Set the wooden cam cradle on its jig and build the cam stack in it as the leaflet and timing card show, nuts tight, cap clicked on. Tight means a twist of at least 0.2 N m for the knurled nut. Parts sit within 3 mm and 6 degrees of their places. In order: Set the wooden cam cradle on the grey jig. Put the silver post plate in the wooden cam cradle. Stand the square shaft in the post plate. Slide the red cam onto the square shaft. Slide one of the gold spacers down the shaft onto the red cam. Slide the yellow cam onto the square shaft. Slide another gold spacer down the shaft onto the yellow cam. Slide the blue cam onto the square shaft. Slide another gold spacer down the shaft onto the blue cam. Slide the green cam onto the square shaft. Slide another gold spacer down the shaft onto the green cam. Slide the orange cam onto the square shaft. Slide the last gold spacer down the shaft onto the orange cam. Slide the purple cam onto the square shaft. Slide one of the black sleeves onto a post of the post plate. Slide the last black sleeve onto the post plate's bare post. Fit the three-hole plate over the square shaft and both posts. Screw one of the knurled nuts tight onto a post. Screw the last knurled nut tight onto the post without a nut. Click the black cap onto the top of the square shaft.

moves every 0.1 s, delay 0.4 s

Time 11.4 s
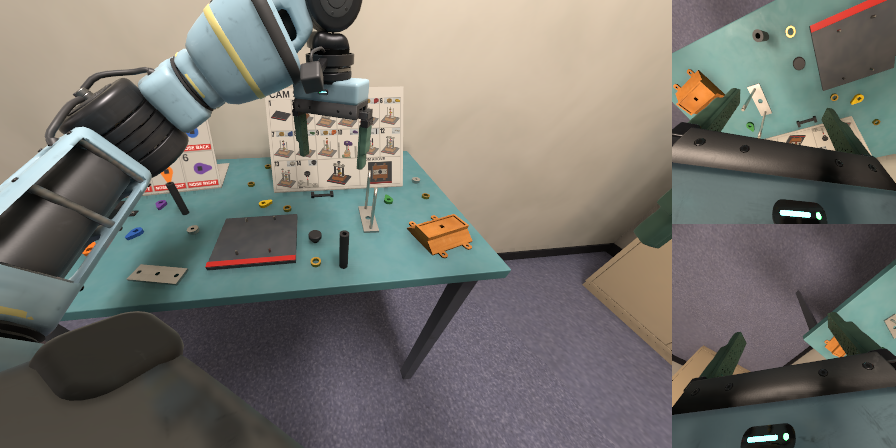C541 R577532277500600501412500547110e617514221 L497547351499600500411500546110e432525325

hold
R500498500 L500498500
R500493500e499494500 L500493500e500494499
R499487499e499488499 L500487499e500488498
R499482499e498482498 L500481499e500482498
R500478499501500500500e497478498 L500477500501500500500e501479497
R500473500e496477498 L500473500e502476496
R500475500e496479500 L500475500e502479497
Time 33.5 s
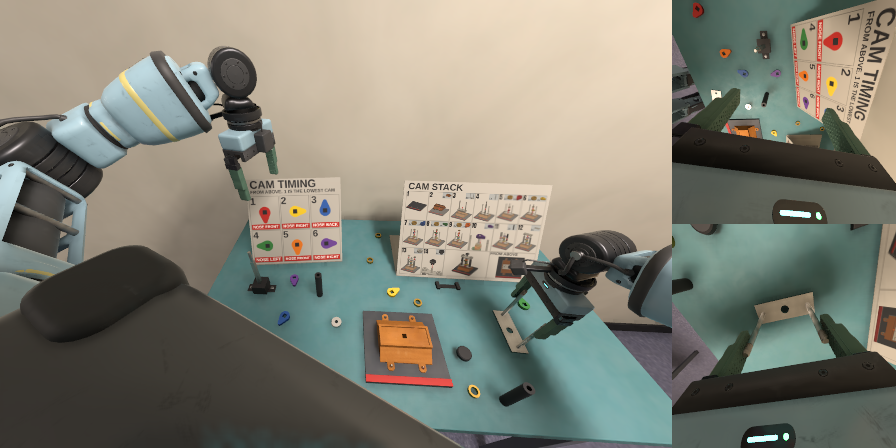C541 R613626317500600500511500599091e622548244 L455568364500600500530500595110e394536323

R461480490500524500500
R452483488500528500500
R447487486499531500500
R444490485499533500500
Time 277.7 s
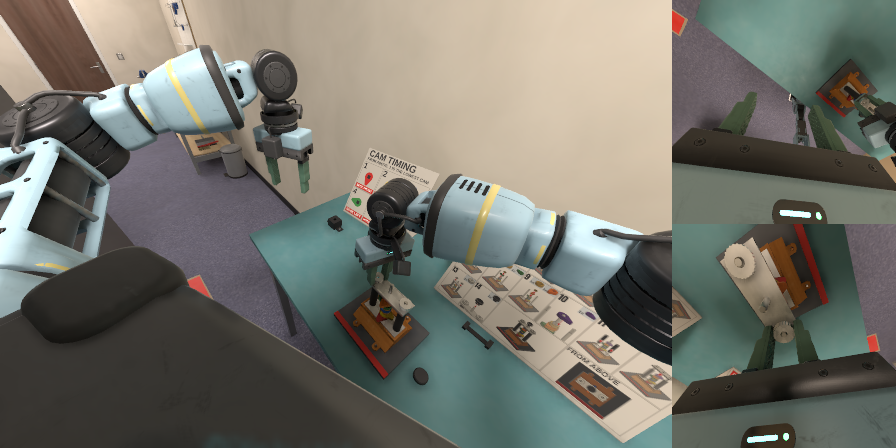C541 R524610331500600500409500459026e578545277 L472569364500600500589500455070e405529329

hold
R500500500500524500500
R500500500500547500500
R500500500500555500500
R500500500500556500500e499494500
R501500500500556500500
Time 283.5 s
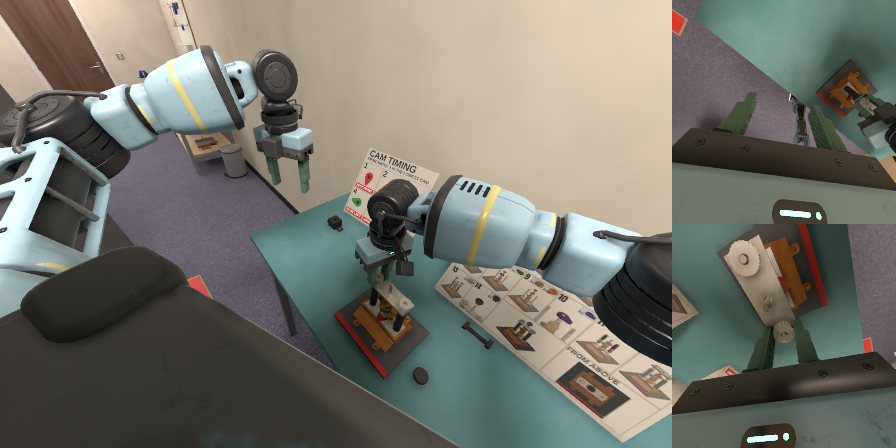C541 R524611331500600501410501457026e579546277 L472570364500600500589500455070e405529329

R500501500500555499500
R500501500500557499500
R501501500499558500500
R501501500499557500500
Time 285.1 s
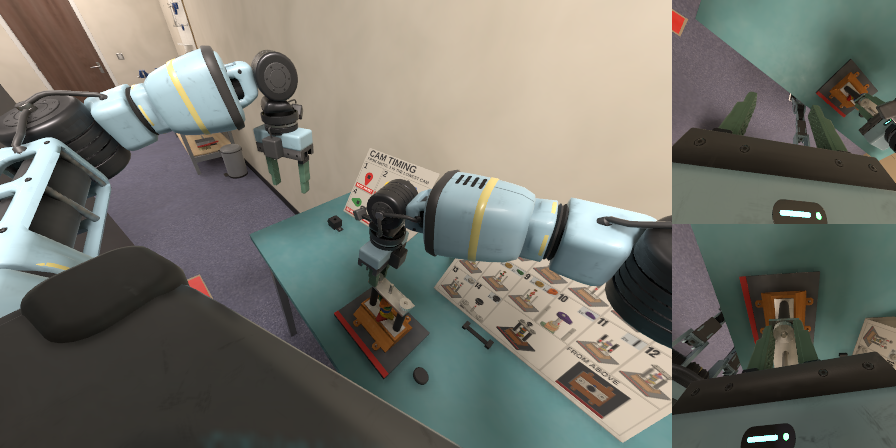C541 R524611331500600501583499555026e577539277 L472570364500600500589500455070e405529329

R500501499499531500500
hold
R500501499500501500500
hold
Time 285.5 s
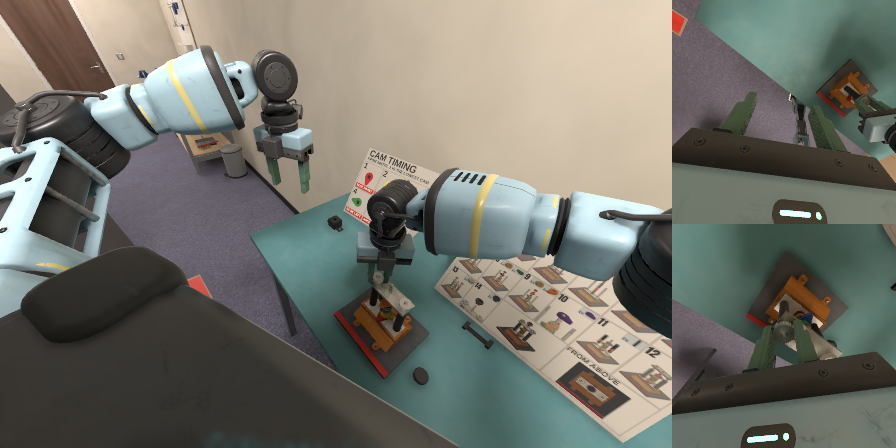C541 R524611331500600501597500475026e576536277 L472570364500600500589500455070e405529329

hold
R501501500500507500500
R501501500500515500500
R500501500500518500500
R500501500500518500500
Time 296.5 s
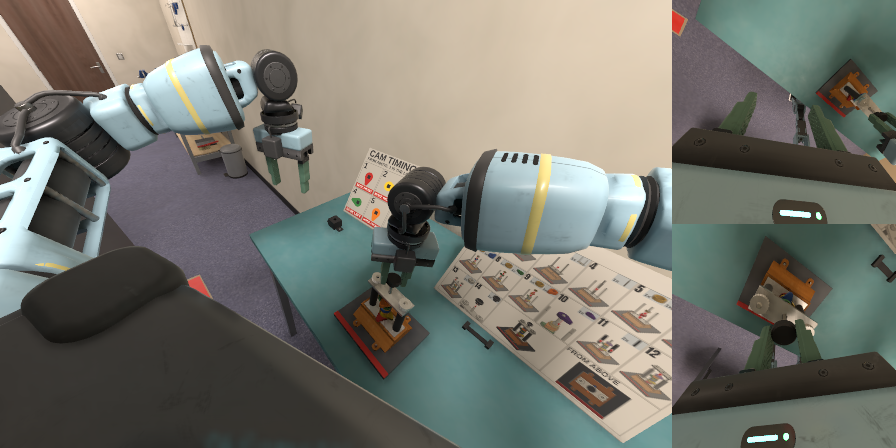C541 R529601322500600500599500486030e585528272 L472570364500600500589500455070e405529329

R500505500
R500505500
hold
R500500500
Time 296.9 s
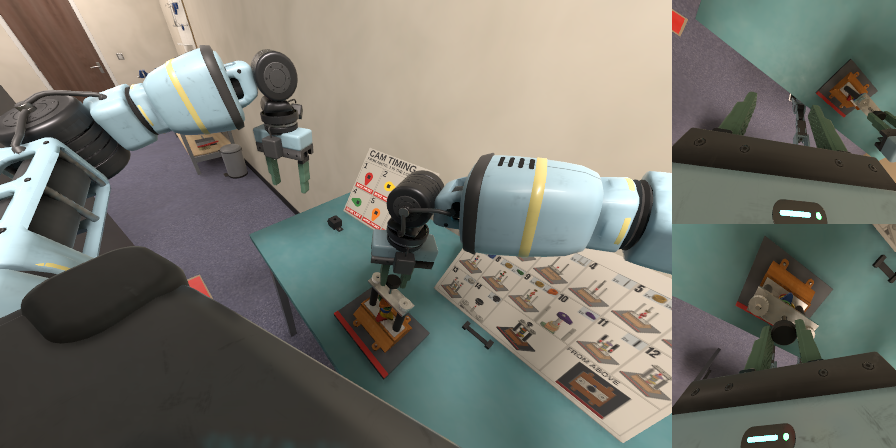C541 R529603323501600500599499486030e584529272 L472570364500600500589500455070e405529329

hold
hold
hold
hold
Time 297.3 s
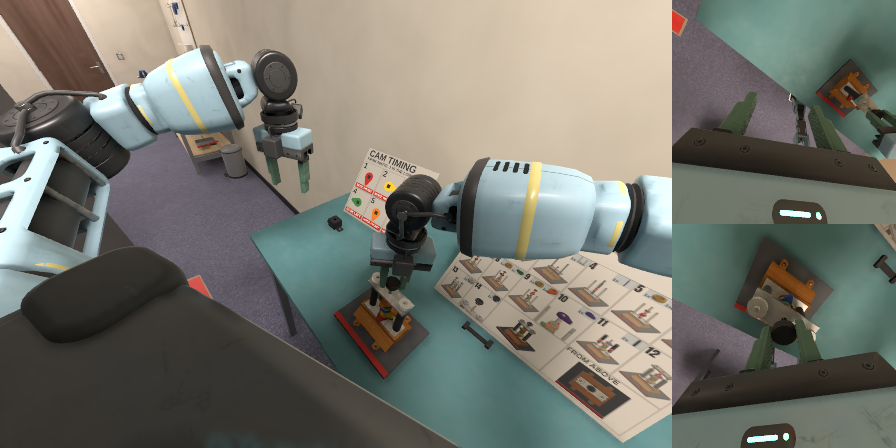C541 R530604323501600500599499486030e584529273 L472570364500600500589500455070e405529329

hold
R500502500
R500504500
R500506500
R500507500
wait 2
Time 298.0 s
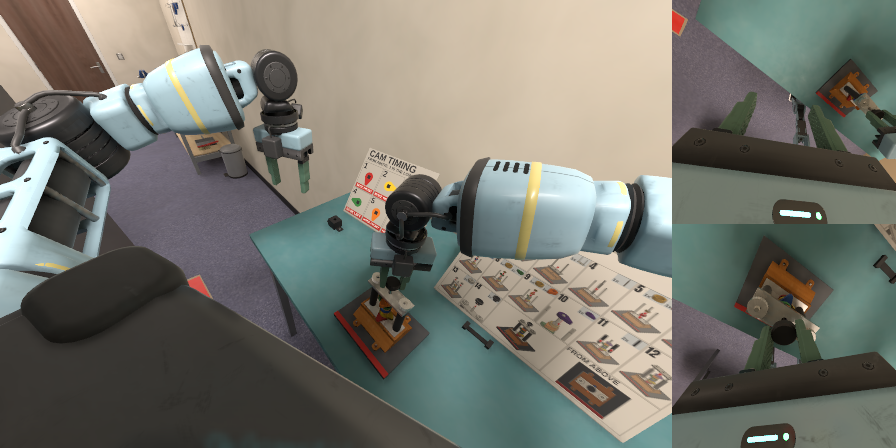C541 R530604323501600500599499486030e584529273 L472569364500600500589500455070e405529329

R500504500
R500502500
R500500500
R500498500
hold
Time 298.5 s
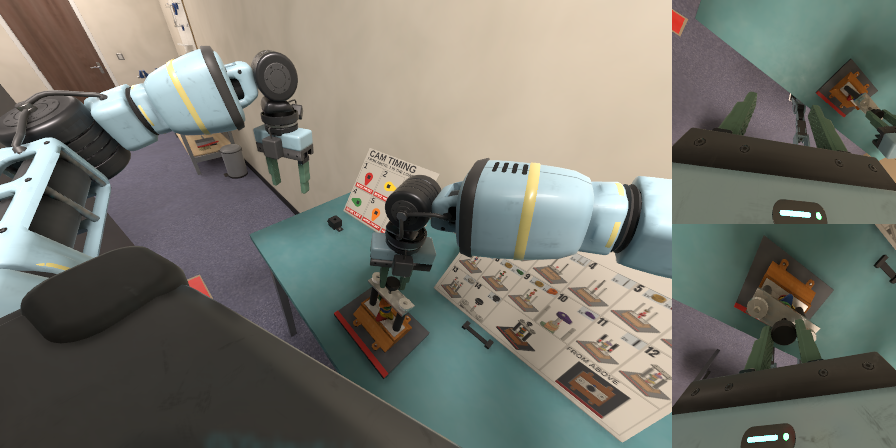C541 R530605323501600500599499486030e584530273 L472570364500600500589500455070e405529329

R500498500
hold
hold
R500500500
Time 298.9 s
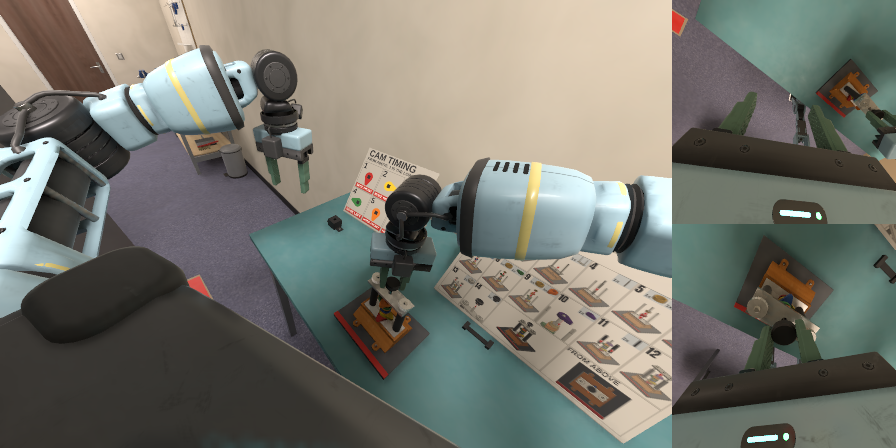C541 R529604322501600500599499486030e584529272 L472569364500600500589500455070e405529329

R500500500500500500514
R500501500
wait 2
R500499500
R500494500
R502489499500500500503
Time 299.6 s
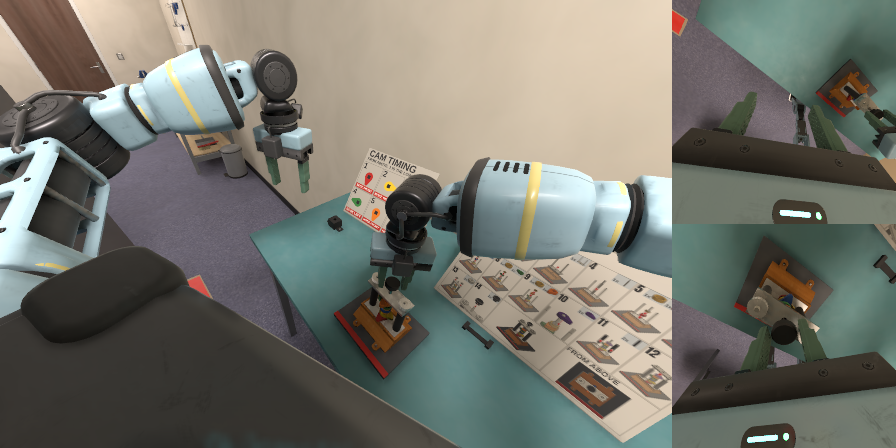C541 R530604323501600500599499486044e584529273 L472569364500600500589500455070e405529329

R509483496
R516478493499500500507
R527475490
R536475486500500500508
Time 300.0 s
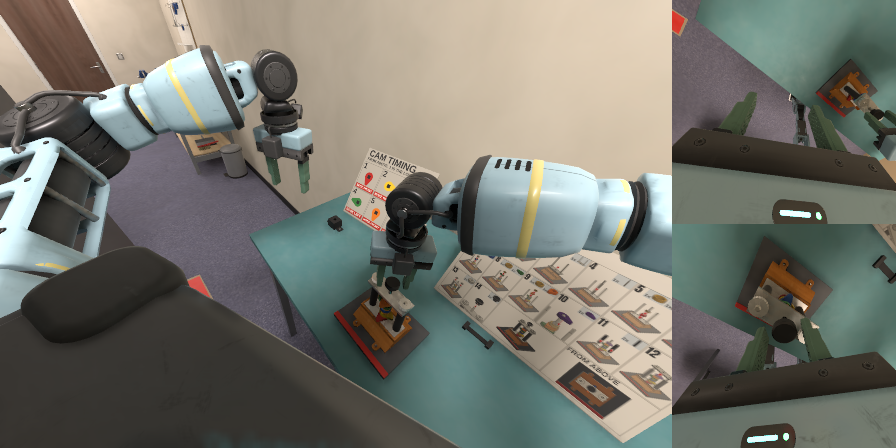C541 R530602322501600500599499486047e585528272 L472570364500600500589500455070e405529329

R543474483
R548474480500500500508
R551476480
R552478480499500500508e533490463
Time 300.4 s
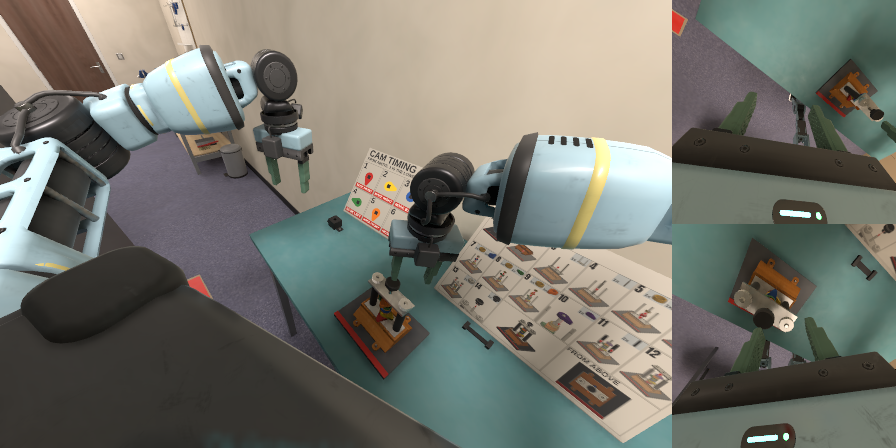C541 R541591318501600500599499486062e595522265 L472570364500600500589500455070e405529329

R552480479
R553482479499500500508
R553484479
R554485478500500499509
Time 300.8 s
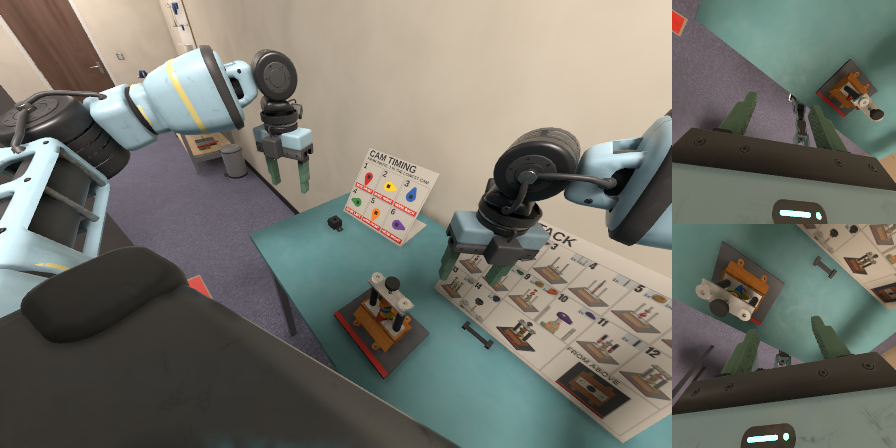C541 R563580309500600500599500486078e611517249 L472570364500600500589500455070e405529329

R554488478e520502460
R554490479499500500508e517504462
R554492479e515507465
R553495479499500500505e513509467
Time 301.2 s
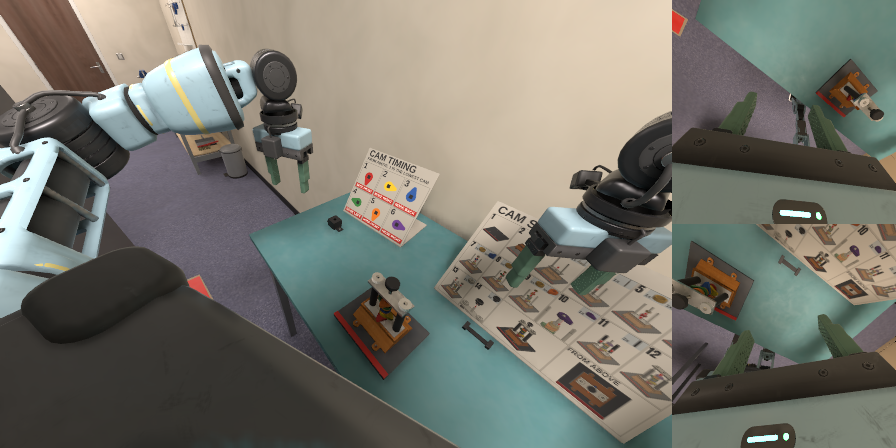C541 R586573299501600500599499486095e623517231 L472569364500600500589500455070e405529329

R546497482
R537498485
R525501489
R515501494
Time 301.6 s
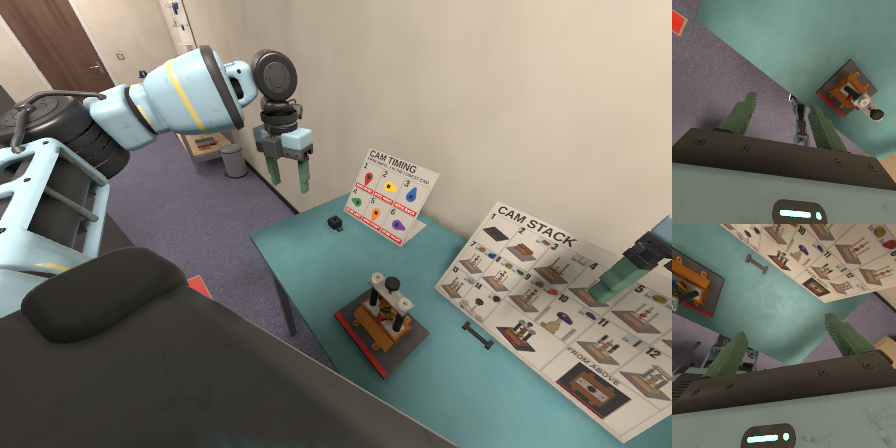C541 R610569289500600499599500486108e630520215 L472570364500600499589500455070e405529329

R507500498
R502500500
hold
hold
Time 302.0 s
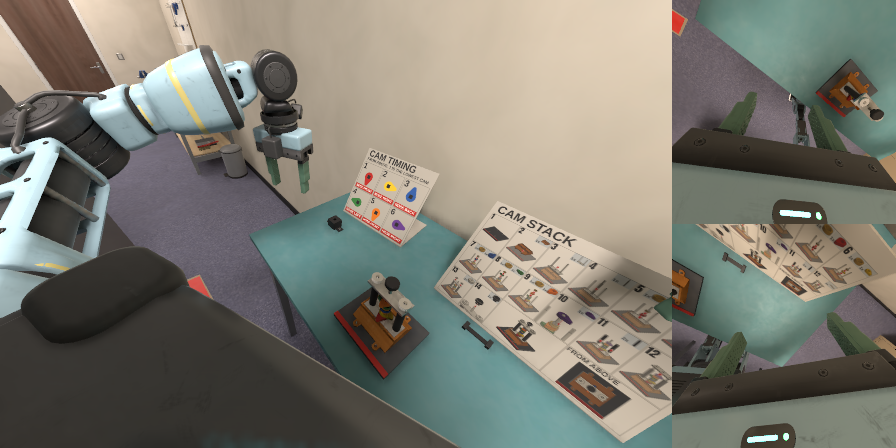C541 R623569284500600499599500486108e632523209 L472569364500600500589500455070e405529329

hold
hold
hold
hold
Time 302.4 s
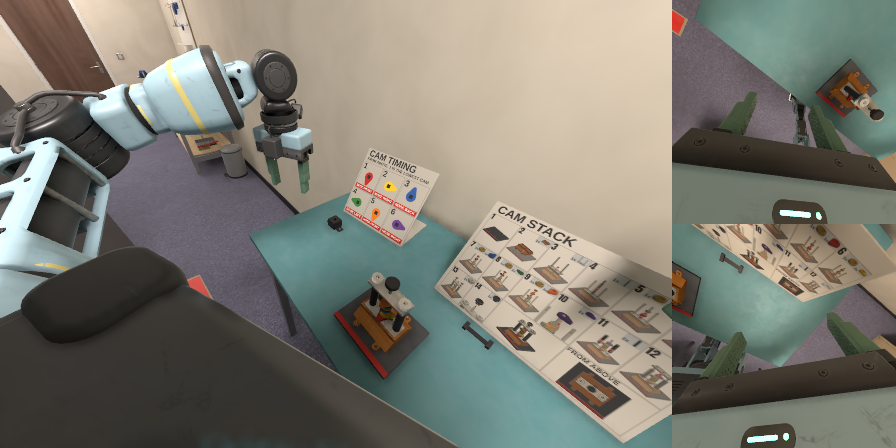C541 R623569284500600499599500486108e632523209 L472569364500600500589500455070e405529329

hold
hold
hold
hold
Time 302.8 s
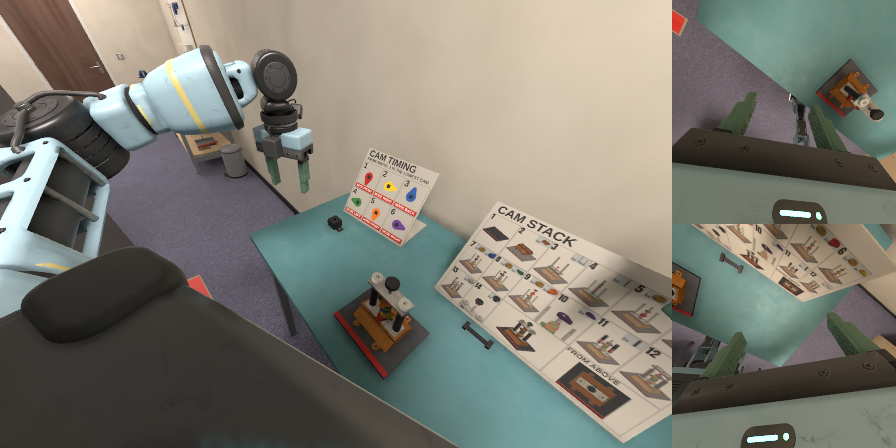C541 R623569284500600499599499486108e632523209 L472569364500600500589500455070e405529329

done
